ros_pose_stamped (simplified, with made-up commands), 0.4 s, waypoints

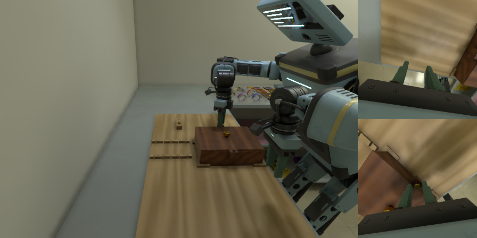R 413 -120 102, -1 1 -100, -52 -85 0, 26. L 356 299 141, 0 0 -100, -1 -100 0, 45. Base. Camera 663 809 511, -5 -92 -39, -100 5 2
right_pose: {position: {x: 0.4132, y: -0.1201, z: 0.1019}, orientation: {x: -0.963, y: 0.271, z: 0.004, w: 0.002}}
right_gripper: {position: 0.0255}
left_pose: {position: {x: 0.3563, y: 0.2991, z: 0.1411}, orientation: {x: -1.000, y: 0.006, z: 0.000, w: 0.000}}
left_gripper: {position: 0.0451}
base: {forward: 0.0000, left: 0.0000, turn_left: 0.000}

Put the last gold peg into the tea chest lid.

right_pose: {position: {x: 0.4396, y: -0.1391, z: 0.1234}, orientation: {x: -0.963, y: 0.271, z: 0.004, w: 0.002}}
right_gripper: {position: 0.0305}
left_pose: {position: {x: 0.3562, y: 0.2991, z: 0.1411}, orientation: {x: -1.000, y: 0.006, z: 0.000, w: 0.000}}
